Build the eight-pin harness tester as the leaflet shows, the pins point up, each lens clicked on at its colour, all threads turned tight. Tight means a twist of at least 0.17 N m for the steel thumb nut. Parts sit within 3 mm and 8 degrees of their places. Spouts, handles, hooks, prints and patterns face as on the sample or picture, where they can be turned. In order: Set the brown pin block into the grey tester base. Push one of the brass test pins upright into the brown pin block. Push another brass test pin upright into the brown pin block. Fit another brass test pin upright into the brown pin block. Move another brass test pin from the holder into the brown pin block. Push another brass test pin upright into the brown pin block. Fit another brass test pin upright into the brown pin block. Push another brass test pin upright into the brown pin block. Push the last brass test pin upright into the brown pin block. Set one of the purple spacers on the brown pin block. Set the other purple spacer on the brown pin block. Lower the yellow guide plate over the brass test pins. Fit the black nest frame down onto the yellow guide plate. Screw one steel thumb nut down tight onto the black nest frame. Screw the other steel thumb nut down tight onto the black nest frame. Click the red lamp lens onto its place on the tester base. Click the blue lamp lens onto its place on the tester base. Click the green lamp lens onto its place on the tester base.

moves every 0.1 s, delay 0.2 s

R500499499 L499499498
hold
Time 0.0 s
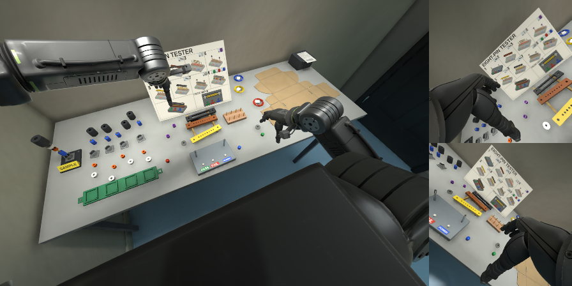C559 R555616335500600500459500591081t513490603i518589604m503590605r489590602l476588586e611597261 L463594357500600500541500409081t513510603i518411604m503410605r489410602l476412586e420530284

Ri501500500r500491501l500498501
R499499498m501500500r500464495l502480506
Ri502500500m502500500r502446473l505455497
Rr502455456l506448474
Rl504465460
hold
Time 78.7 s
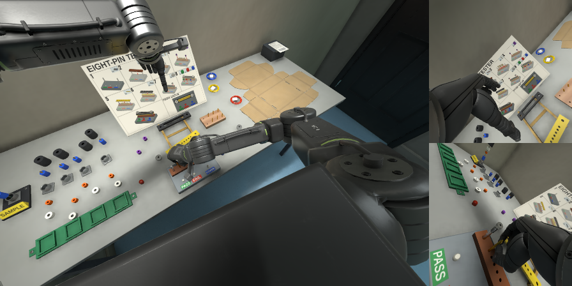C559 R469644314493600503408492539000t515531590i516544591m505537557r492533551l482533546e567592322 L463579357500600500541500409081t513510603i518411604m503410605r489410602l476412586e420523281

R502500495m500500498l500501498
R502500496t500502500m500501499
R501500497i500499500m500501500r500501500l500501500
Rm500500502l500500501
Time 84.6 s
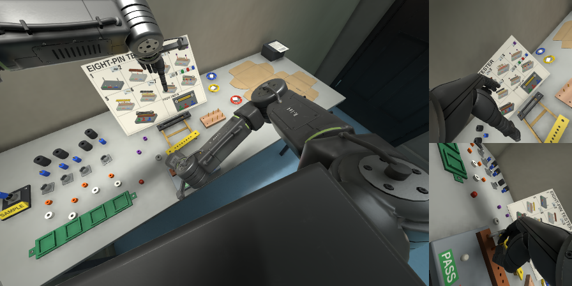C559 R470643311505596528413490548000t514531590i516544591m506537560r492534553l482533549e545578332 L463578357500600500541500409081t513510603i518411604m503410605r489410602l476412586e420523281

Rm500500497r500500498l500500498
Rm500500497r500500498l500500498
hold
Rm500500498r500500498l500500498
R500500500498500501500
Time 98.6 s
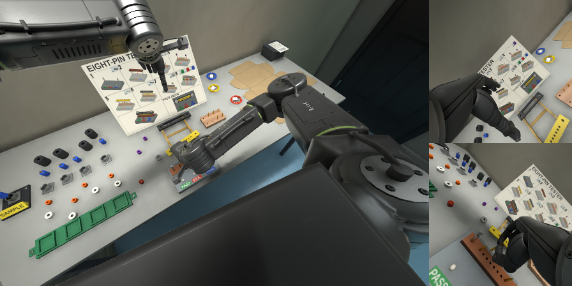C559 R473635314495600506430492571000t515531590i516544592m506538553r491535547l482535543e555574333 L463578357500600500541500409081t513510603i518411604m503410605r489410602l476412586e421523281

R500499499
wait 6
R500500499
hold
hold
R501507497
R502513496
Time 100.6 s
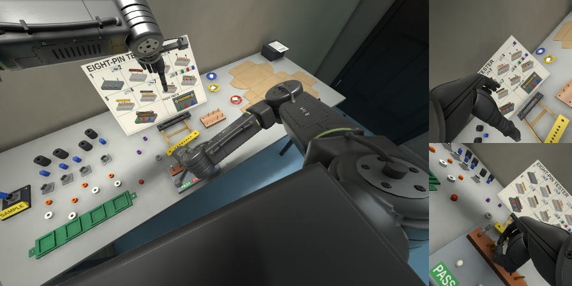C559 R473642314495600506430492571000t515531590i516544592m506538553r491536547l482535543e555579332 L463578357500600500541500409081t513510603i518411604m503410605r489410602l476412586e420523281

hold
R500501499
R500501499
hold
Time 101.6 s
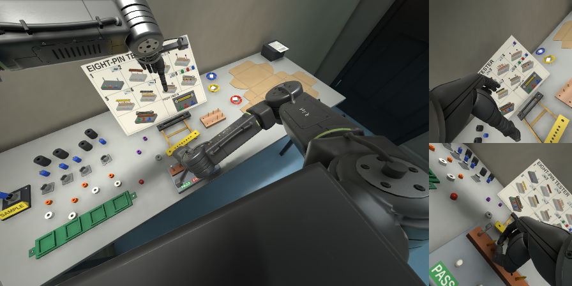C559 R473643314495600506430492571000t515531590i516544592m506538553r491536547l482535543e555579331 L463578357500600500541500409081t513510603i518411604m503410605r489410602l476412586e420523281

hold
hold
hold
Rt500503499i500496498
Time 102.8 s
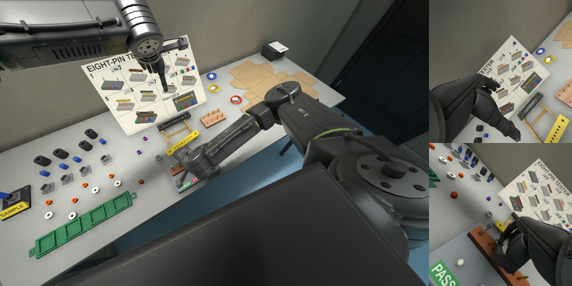C559 R473645314495600507430492571001t515528590i516546592m506538553r491536547l482535543e554579331 L463578357500600500541500409081t513510603i518411604m503410605r489410602l476412586e420523281

Rm500499506l500499503
R500498499t500501500m499500505r500500502l501498505
R500492499r500501503
R501486498l501499503
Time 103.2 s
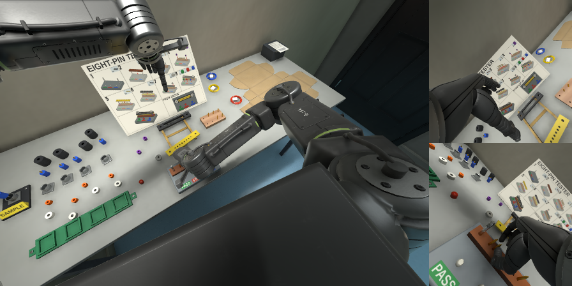C559 R473645314495600507430492571006t514526591i515552592m506536558r491534551l482534546e554579331 L463578357500600500541500409081t513510603i518411604m503410605r489410602l476412586e420523281

R504484495m500500501r500500502
R508486492499500501500r500500501l500500501
R509493492m500500501
R507498493r500500501
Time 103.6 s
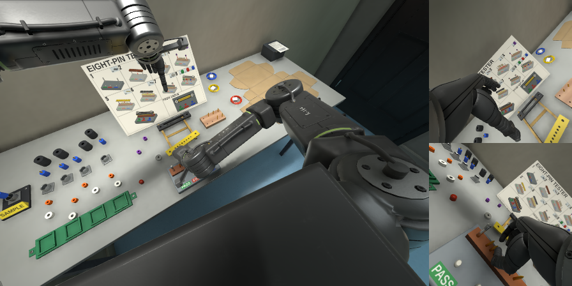C559 R474641314495600507430492571005t514526590i515552592m505536561r491535554l482532549e555578332 L463578357500600500541500409081t513510603i518411604m503410605r489410602l476412586e420523281

R504501495
hold
Rr500499501
hold
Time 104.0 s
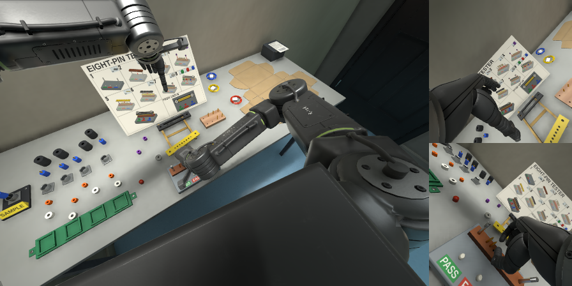C559 R476640312494600506430492571005t514526590i515552592m505536562r492534555l482532550e557578332 L463578357500600500541500409081t513510603i518411604m503410605r489410602l476412586e420523281

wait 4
R500503500
R500505500
R500507500
R500507499
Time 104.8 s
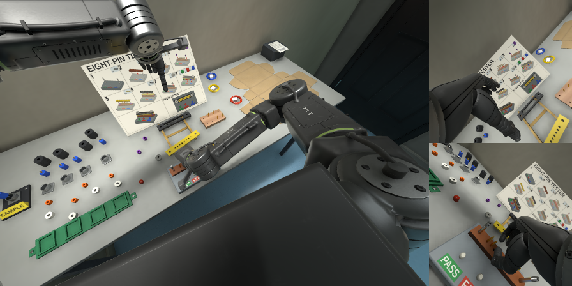C559 R476640312494600506430492571005t514526590i515552592m505536562r492534556l482532550e557578332 L463578357500600500541500409081t513510603i518411604m503410605r489410602l476412586e420523281

R500508499
R500509500e498501500
Ri499501501
R501507500
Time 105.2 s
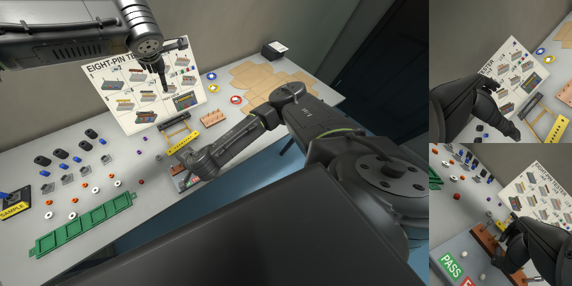C559 R476642312494600506430491571004t514526590i516551590m505536562r492534556l482532550e557579331 L463578357500600500541500409081t513510603i518411604m503410605r489410602l476412586e420523281

Ri498504504
Ri498505505
Ri498506506
R501504500
R502495503i498507507
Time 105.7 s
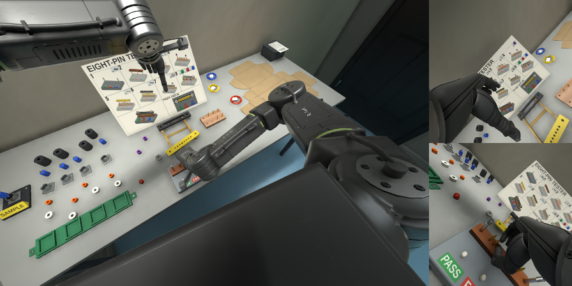C559 R476643313493600506430491571004t514527590i516549588m505536562r492534556l482532550e557579332 L463578357500600500541500409081t513510603i518411604m503410605r489410602l476412586e420523281

R504486509i498507507
R508482526499502499500i498507506
R513481544499504499500i499502501
R518486558499506499500i501497497e530471504
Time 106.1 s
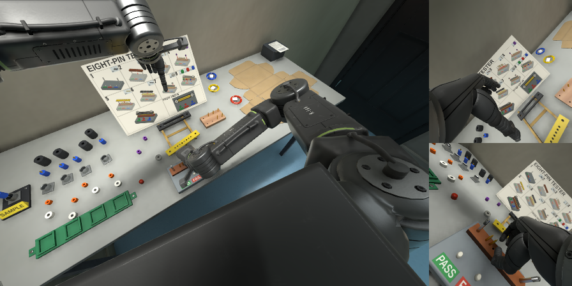C559 R477640314494600506430492571007t514527590i514556595m505536562r492534556l482532550e558577332 L463578357500600500541500409081t513510603i518411604m503410605r489410602l476412586e421523281

R520490564499507499500i501495496e528471503
R520494566498507499500
R519497566498508498500
R519499566498508498500
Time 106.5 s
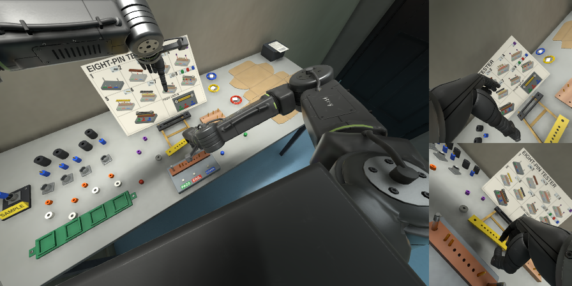C559 R482636334495600504435494576006t515526590i515554592m505536562r492534556l482532550e567569333 L463578357500600500541500409081t513510603i518411604m503410605r489410602l476412586e420523281

R519501566499508498500
R520502566499508499500e503490501
R520504565499508499500e498492502
R519507564499507499500e492495503
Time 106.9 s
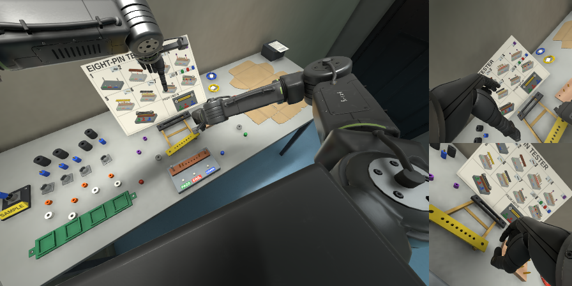C559 R489636357498600502442498581006t515526590i515553592m505536562r492534556l482532550e573563333 L463578357500600500541500409081t513510603i518411604m503410605r489410602l476412586e420522281

R518511559499506499500e487499504
R513515545500504499500
R509517529
R503513513
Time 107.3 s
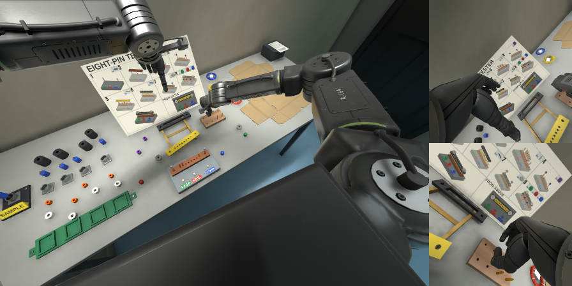C559 R495639379499600499449500586005t515526590i515553592m505536562r492534556l482532550e571561334 L463578357500600500541500409081t513510603i518411604m503410605r489410602l476412586e420522281

R501508504501501500500
R500503500
hold
hold
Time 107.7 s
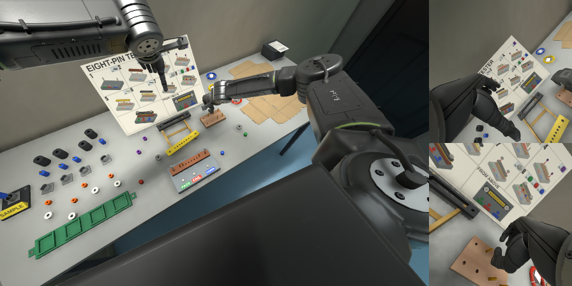C559 R497643384500600500450500587005t515526590i515553592m505536562r492534556l482532550e568563334 L463578357500600500541500409081t513510603i518411604m503410605r489410602l476412586e420522281

hold
hold
hold
R499498497
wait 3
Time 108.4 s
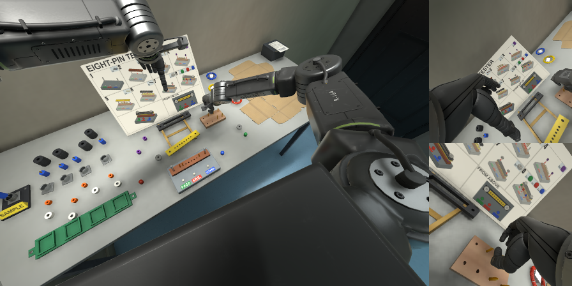C559 R497644384499600500450500587005t515526590i515553592m505536562r492534556l482532550e568563334 L463578357500600500541500409081t513510603i518411604m503410605r489410602l476412586e420522281

R500505499500500499500
R500512499
R499517498
R499517499
R500515498
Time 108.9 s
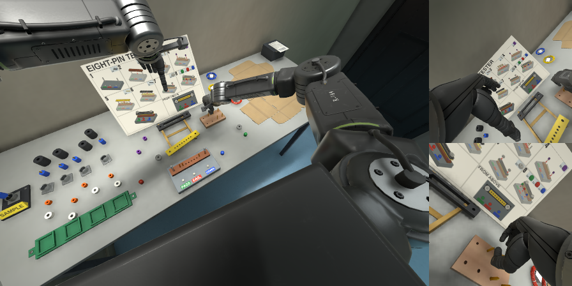C559 R497645384500600500450500587005t515526590i515553592m505536562r492534556l482532550e568564334 L463578357500600500541500409081t513510603i518411604m503410605r489410602l476412586e420522281

R500511499
R500507498
R499504499
R500501499
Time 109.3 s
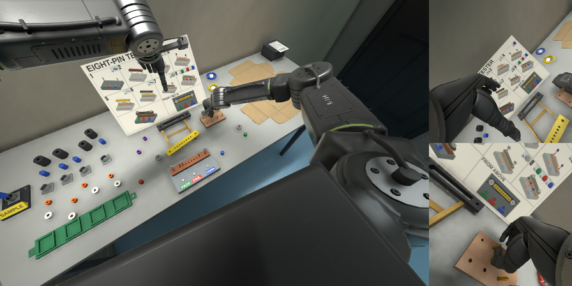C559 R497651384500600500450500587005t515526590i515553592m505536562r492534556l482532550e566567334 L463578357500600500541500409081t513510603i518411604m503410605r489410602l476412586e420522281

hold
hold
hold
Rt500502500i501495500
hold
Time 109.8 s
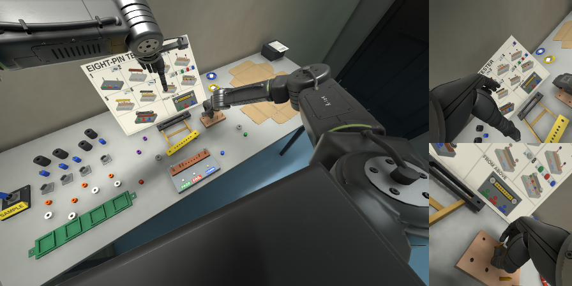C559 R497652384500600500450500587005t515526590i515553592m505536562r492534556l482532550e566568334 L463578357500600500541500409081t513510603i518411604m503410605r489410602l476412586e420522281

Rt500502500i501495500
Rt500503500i500495500
Rt500503500i500495500
Rt500503500i500495499
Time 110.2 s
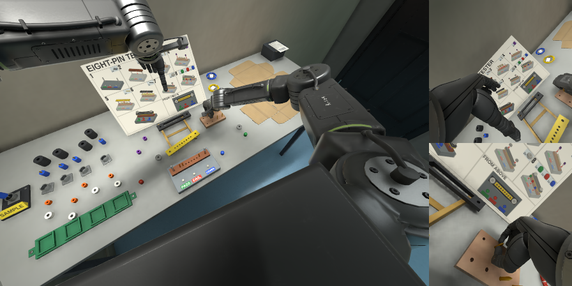C559 R497652384500600500450500587001t515528590i516548592m505536562r492534556l482532550e566568334 L463578357500600500541500409081t513510603i518411604m503410605r489410602l476412586e420522281

Rt500504500
Rt500501499r500500499
Rt501503497i501496497m500500498r500500498l501501498
Rm500500497r500500497
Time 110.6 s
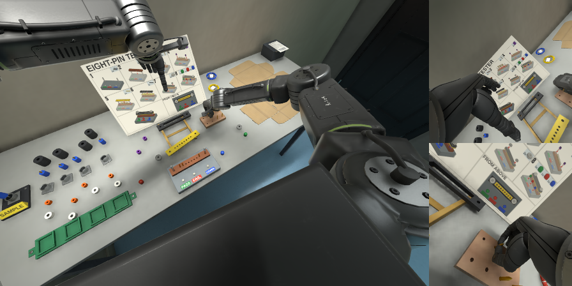C559 R497652384500600500450500587000t515531591i516545592m505536562r492534556l482532550e566568334 L463578357500600500541500409081t513510603i518411604m503410605r489410602l476412586e420522281

R499493498t501505498i501495497
R499483496m500500497r500500498l500500498
R496474486501499500500r500500498l500500498
R491471469501497500500m500500497r500500498e511485501
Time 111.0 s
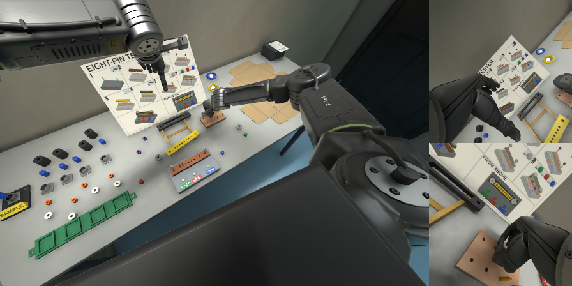C559 R497651384500600500450500587000t515531590i516544591m505536559r492534553l483533548e566568334 L463578357500600500541500409081t513510603i518411604m503410605r489410602l476412586e420522281

R485474452501496501500i501495497r500500498l500500498
R482479442501495501500m500500497r500500498
R480485437501494501500r500500498l500501498
R480488436501493501500
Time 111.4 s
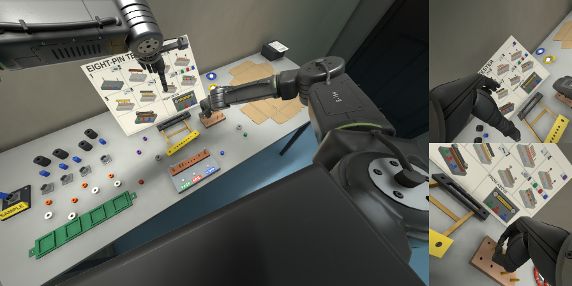C559 R494642374500600501448499585000t515531590i516544592m505536556r492533551l482533546e570564334 L463578357500600500541500409081t513510603i518411604m503410605r489410602l476412586e420522281

R479490435501492501500m500501498r500501498l500501498e497505500
R480492435502492502500e492506501
R480493435502492502500
R480494435502492501500
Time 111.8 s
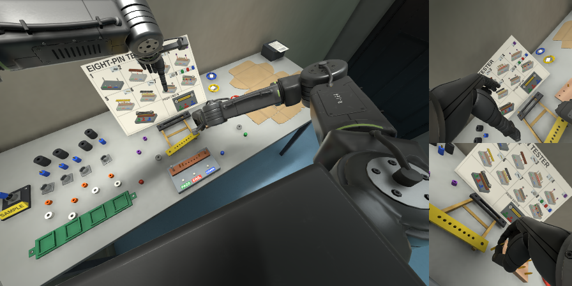C559 R487638352498600503441496581000t515531590i516544592m505537554r492534549l482534544e572565333 L463578357500600500541500409081t513510603i518411604m503410605r489410602l476412586e420522281

R480494436501493501500
R480495438501493501500r500501499l500501500
R483496445500495501500e473512501
R486497455500496501500e475510500
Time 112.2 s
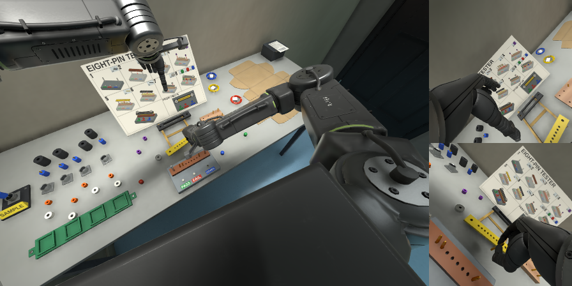C559 R480636331496600506434493575000t515531590i516544592m505537553r492534548l482535543e567568334 L463578357500600500541500409081t513510603i518411604m503410605r489410602l476412586e420522281

R491498469
R495499483500499500500
hold
hold
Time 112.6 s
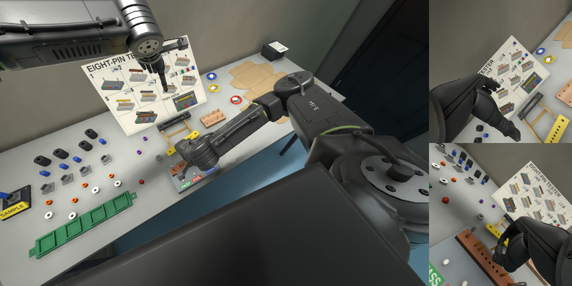C559 R476635316494600506431492572000t515531590i516544592m505537553r492535547l482535543e559573334 L463578357500600500541500409081t513510603i518411604m503410605r489410602l476412586e421523281

R500499499
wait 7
R500500499
hold
hold
R501507497500500499500
R502513496500500498500
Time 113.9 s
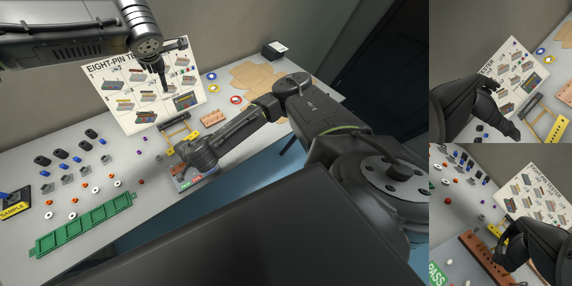C559 R476635316495600506431492572000t515531590i516544592m505537553r492535547l482535543e558574333 L463578357500600500541500409081t513510603i518411604m503410605r489410602l476412586e420523281

R502517496
R501515498
R500511500
R499508502
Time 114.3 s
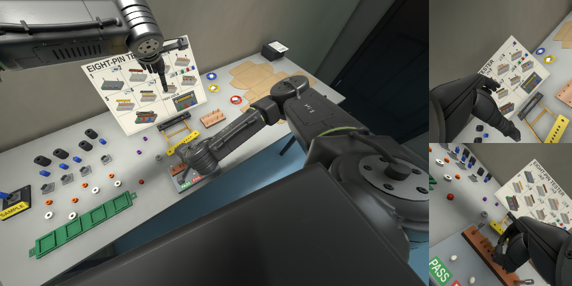C559 R476640315496600506431494572000t515531590i516544592m505537553r492535547l482535543e557576333 L463578357500600500541500409081t513510603i518411604m503410605r489410602l476412586e420523281

R499505502
R499503501
R500502501
hold
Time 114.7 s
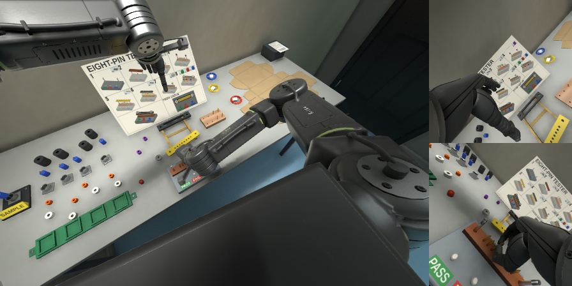C559 R476643316497600506431494572000t515531590i516544592m505537553r492535547l482535543e557577332 L463578357500600500541500409081t513510603i518411604m503410605r489410602l476412586e420523281

R500501500
R500501499
hold
hold
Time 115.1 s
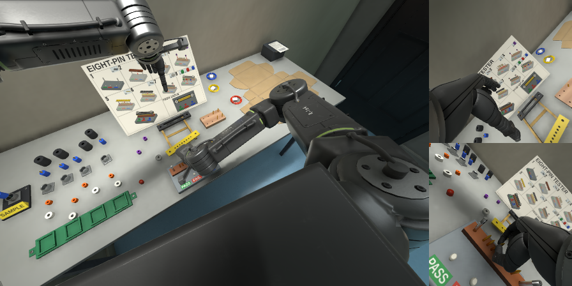C559 R476643316496600506431494572000t515531590i516544592m505537553r492535547l482535543e557578332 L463578357500600500541500409081t513510603i518411604m503410605r489410602l476412586e420523281

hold
R500502499
R500504499
R500504499
R500503499
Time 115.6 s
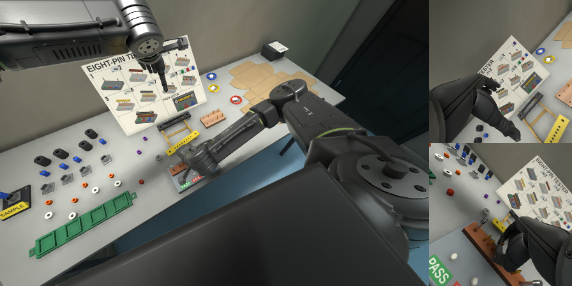C559 R476643316496600506431494572000t515531590i516544591m505537553r492535547l482535543e557578332 L463578357500600500541500409081t513510603i518411604m503410605r489410602l476412586e420523281

hold
hold
hold
Rt500502499i500498499
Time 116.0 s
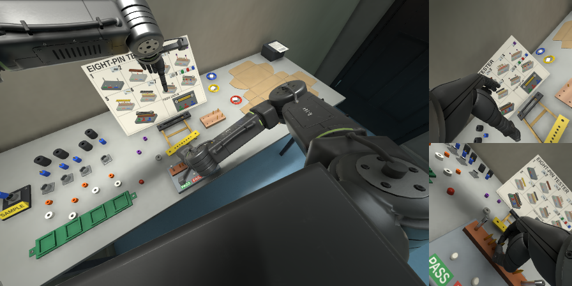C559 R476644316496600506431493572000t515531590i516544591m505537553r492535547l482535543e557579332 L463578357500600500541500409081t513510603i518411604m503410605r489410602l476412586e420523281

Rt501500500i500499500
Rt500499500i500501500
Rt500498500i500502500
Rt500497500i500503500
Rt500497500i500503500
Rt500496500i499505500m500500501r500500501l500500501
Rt500498500i499505500m500499504r500499503l500498502
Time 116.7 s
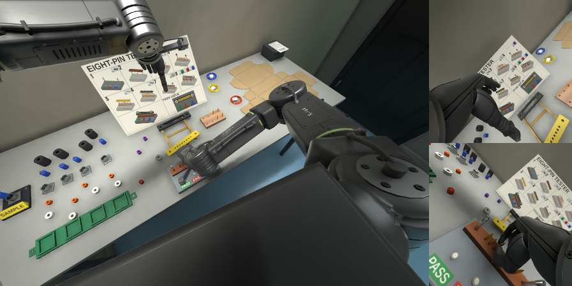C559 R476645316497600506431494572001t515528590i516547592m505537553r492535547l482535543e557579331 L463578357500600500541500409081t513510603i518411604m503410605r489410602l476412586e420523281

Rm500499506l501497503
Rm500499506r500499506l500499503
R500495499m500500505l500500502
R500487499t500500501m500500502l500500502e499491504
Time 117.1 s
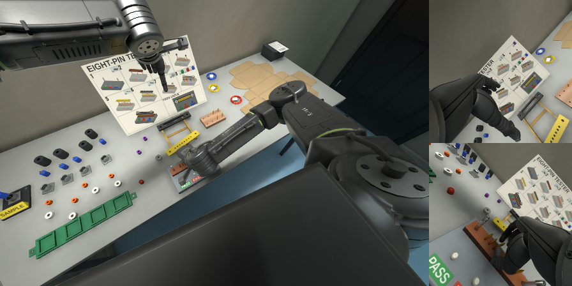C559 R476645316496600506431494572005t515526590i515552592m505536558r492534550l482533545e557579331 L463578357500600500541500409081t513510603i518411604m503410605r489410602l476412586e420523281

R502482497m500500502r500500502
R506483494500500501500
R508489492r500500501l500500501
R508496492500500502500m500501501l501500502
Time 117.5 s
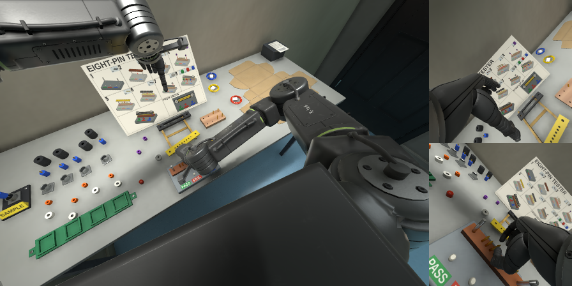C559 R476641316496600506431493572006t515526591i515552592m505536561r492534554l482533548e557576332 L463578357500600500541500409081t513510603i518411604m503410605r489410602l476412586e420523281

R506500493
Rl500500501
Rl500500501
hold
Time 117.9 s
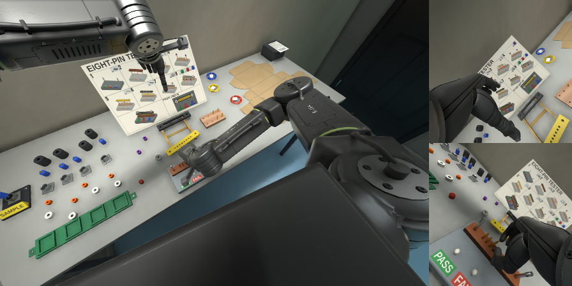C559 R479639314494600505431492572006t515526591i515552592m505537562r492534555l482533549e560576332 L463578357500600500541500409081t513510603i518411604m503410605r489410602l476412586e420523281

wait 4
R499501500
R499502500
R499504500
R500504499
R500506499
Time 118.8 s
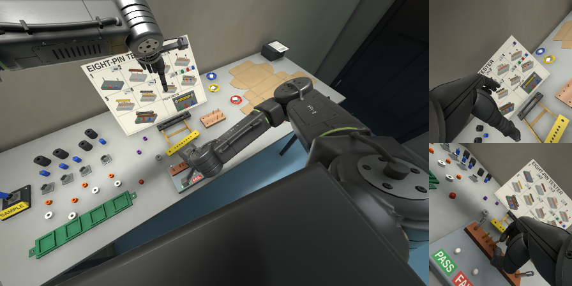C559 R479640314494600505431492572006t515526591i515552592m505537562r492534555l482533550e560577332 L463578357500600500541500409081t513510603i518411604m503410605r489410602l476412586e420523281

R500508499
R499511499
R499512500i500502502
R499510499
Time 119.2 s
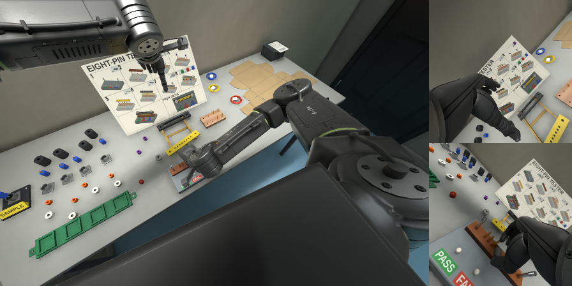C559 R478641314494600506431492572005t515526591i515551590m505537562r492534555l482533550e560578332 L463578357500600500541500409081t513510603i518411604m503410605r489410602l476412586e420523281

hold
Ri499504505
Ri498504506
R501506500500500499500i498505507
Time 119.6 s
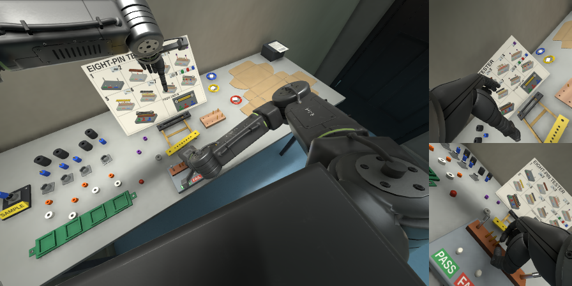C559 R478643314494600506431491572005t515526591i516550588m505537562r492534555l482533550e559579332 L463578357500600500541500409081t513510603i518411604m503410605r489410602l476412586e420523281

R502504500i498506507
R503496503i498507507e501493503
R505487508i498508507e506486505
R512482524499499499500i498507506e520475506
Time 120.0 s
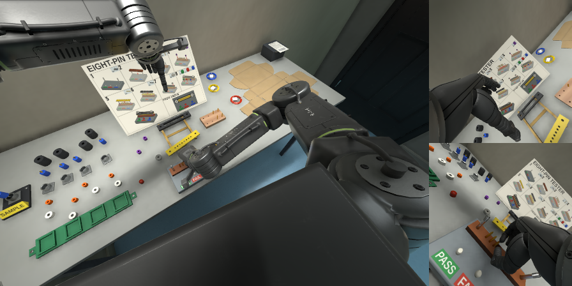C559 R478642314494600506431491572004t515526591i515550590m505537562r492534555l482533550e559579332 L463578357500600500541500409081t513510603i518411604m503410605r489410602l476412586e420523282

R519481541499499499500i499504502e533469504
R526485553499499499500i501497497e540467501
R528490558499499498500i501495496e539470498
R529494561499499498500e535472496
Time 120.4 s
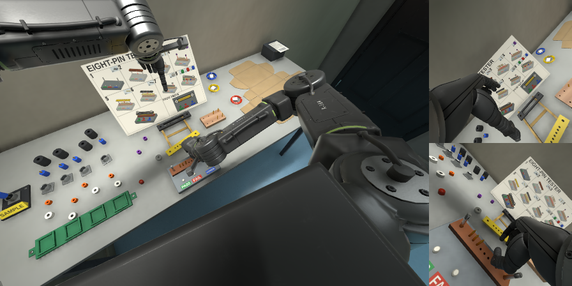C559 R482637323495600505430493571008t515526591i514557596m505537562r492534555l482533550e565572333 L463578357500600500541500409081t513510603i518411604m503410605r489410602l476412586e421523281

R528496562498498498500e529475495
R528498562i500499499e523479495
R528500561499498499500e515480497
R529502561499499498500e508482499
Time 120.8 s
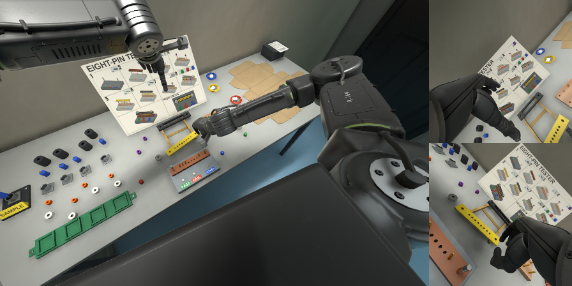C559 R492636344497600503429496570006t515526591i515553592m505537562r492534555l482533550e578562332 L463578357500600500541500409081t513510603i518411604m503410605r489410602l476412586e420523281

R529504561499499498500e500483502
R527508559499499498500
R525512554
R518515541e489504504
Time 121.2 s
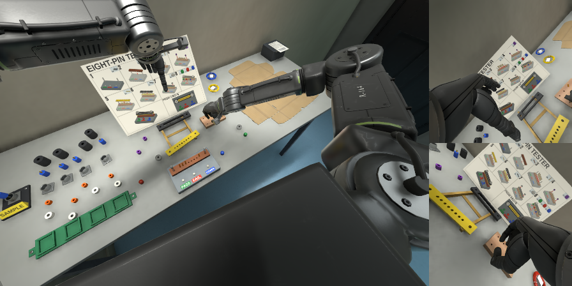C559 R502637366499600501427499569006t515526591i515552592m505537562r492534555l482533550e582556331 L463578357500600500541500409081t513510603i518411604m503410605r489410602l476412586e420522281

R512517526e490510503
R506513512e491511503
R502508504e495506501
Re496503501
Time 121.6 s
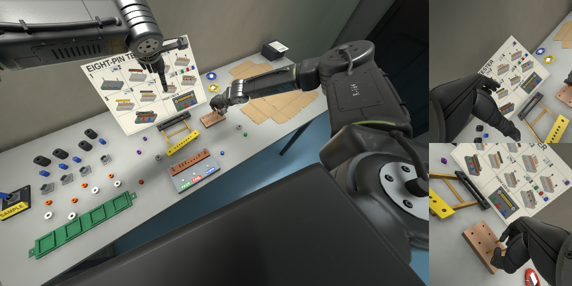C559 R508642379500600500427500568006t515526591i515552592m505537562r492534555l482533550e579555332 L463578357500600500541500409081t513510603i518411604m503410605r489410602l476412586e420522281

R499500498500500500500
hold
R500499498
hold
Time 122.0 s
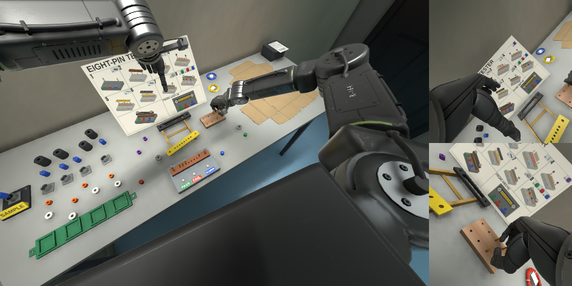C559 R508644380500600500427500568006t515526591i515552592m505537562r492534555l482533550e578557333 L463579357500600500541500409081t513510603i518411604m503410605r489410602l476412586e420523281

R500500498
R499505498500500499500
R499511498
R499516498
R500517498
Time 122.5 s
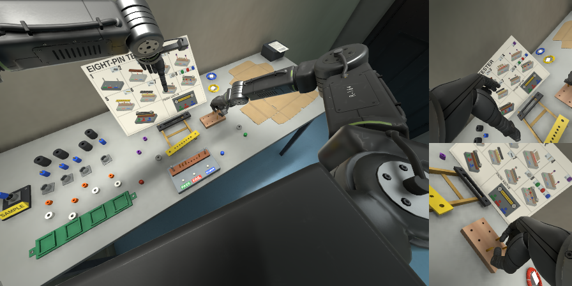C559 R508645380500600500427500568006t515526591i515552592m505537562r492534555l482533550e577557333 L463579357500600500541500409081t513510603i518411604m503410605r489410602l476412586e420523281

R500515498
R500512498
R499507499
R499504498
